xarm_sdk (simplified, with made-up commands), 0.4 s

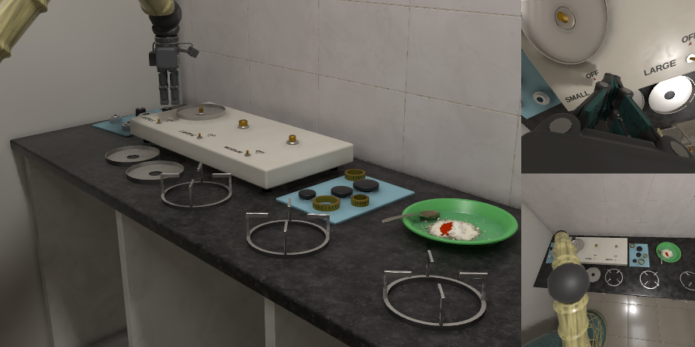R 794 -108 143, -1 1 -100, -72 -69 0, 0. Base. Camera -443 -1576 597, 69 64 -34, 67 -74 -2
arm.set_servo_cartesian([794.0, -108.5, 142.7, 179.8, 0.8, -46.1])
arm.set_gripper_position(0)
base.move(0.0, 0.0, 0.0)

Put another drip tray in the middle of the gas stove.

arm.set_servo_cartesian([775.9, -94.6, 138.7, 179.8, 0.9, -43.3])
arm.set_gripper_position(159)
